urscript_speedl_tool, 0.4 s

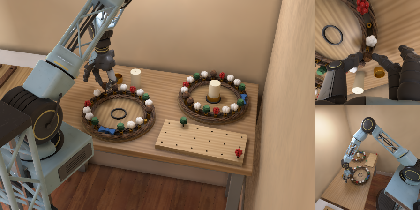R -227 1178 1571, 0 100 0, -74 0 67, 23, tips 0 -25 175, 30 95 176, 0 21 177, -30 95 176. Base. Camera 1271, 1 64 77, 100 -1 0

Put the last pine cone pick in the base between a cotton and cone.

speedl(in_tool([0.000, 0.001, 0.039, 0.00, 0.00, 0.00]), a=5)
rq_move(218)
set_thumb([0.000, -0.056, 0.020])
set_index([0.000, 0.000, 0.000])
set_middle([0.000, 0.082, 0.040])
set_ring([0.000, 0.000, 0.000])
set_base([0.000, 0.000, 0.000])
